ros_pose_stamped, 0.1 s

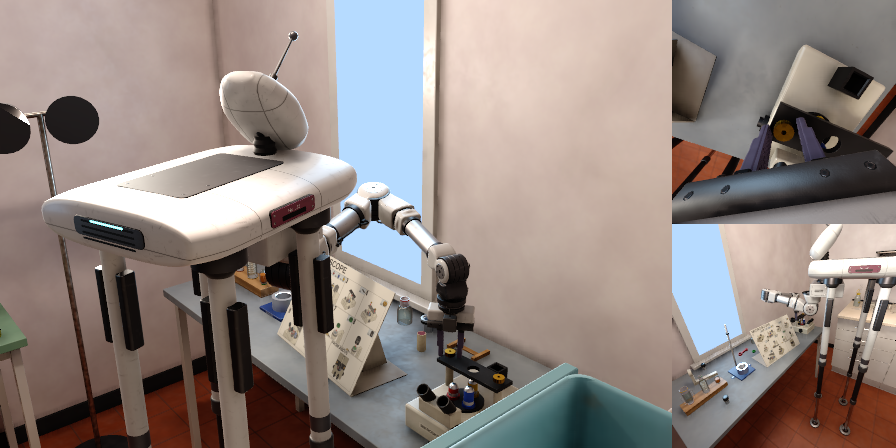R 431 -336 166, 0 0 -100, 33 -94 0, 35. Base. Camera -938 -944 1026, 78 53 -33, 56 -83 -3
pose: {position: {x: 0.4315, y: -0.3360, z: 0.1655}, orientation: {x: 0.986, y: 0.168, z: 0.000, w: 0.000}}
gripper: {position: 0.0349}
base: {forward: 0.0000, left: 0.0000, turn_left: 0.000}

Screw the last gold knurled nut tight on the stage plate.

pose: {position: {x: 0.4312, y: -0.3358, z: 0.1656}, orientation: {x: 0.943, y: 0.332, z: 0.000, w: 0.000}}
gripper: {position: 0.0199}
base: {forward: 0.0000, left: 0.0001, turn_left: 0.000}
